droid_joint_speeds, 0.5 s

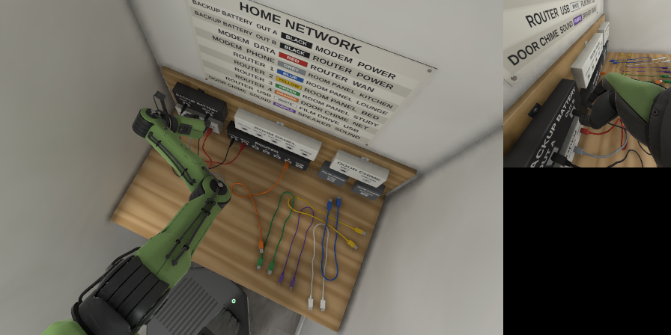R joints 11 45 85 -112 161, 388 -601 1028, 29 -55 -78, -94 -32 -13, 9, tips 15 30 124, 16 64 126, 6 43 70, -10 40 66. Torso joints 859. Base. Camera -80 -331 2063, 21 -23 -95, -76 -66 -1

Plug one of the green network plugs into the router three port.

[-0.73, 0.28, 0.72, 0.58, -0.19, 0.89, 0.000, 0.000, 0.000, 0.000, 0.000, 0.000, 0.000, 0.000, 0.005, 0.000, 0.000, 0.000, 0.000, 0.000, 0.000, 0.000]
